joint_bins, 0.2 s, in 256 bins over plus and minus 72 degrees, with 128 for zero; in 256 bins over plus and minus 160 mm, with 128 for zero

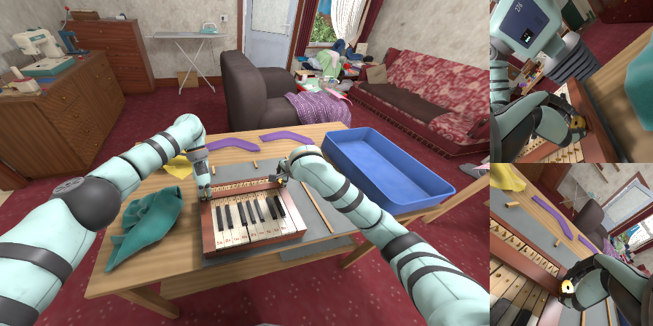R joints 39 43 -20 116 65 -117 89, 534 -242 89, 0 -1 -100, 98 -18 1, 18, tips 11 24 104, 20 54 105, 5 55 105. L joints 89 14 -63 37 158 -138 -70, 527 21 88, -1 -1 -100, 96 26 -1, 16, tips 16 -24 104, 20 -54 106, 5 -51 104. Torso joints 202. Base. Head -12 33. Camera 175 -20 547, 70 -17 -69, -20 -98 4

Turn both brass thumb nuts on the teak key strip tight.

128 128 128 128 128 128 128 8 126 123 130 128 130 129 128 131 130 128 128 128 128 128 128 128 6 129 136 131 129 123 129 129 127 129 128 128 128 128 128 128
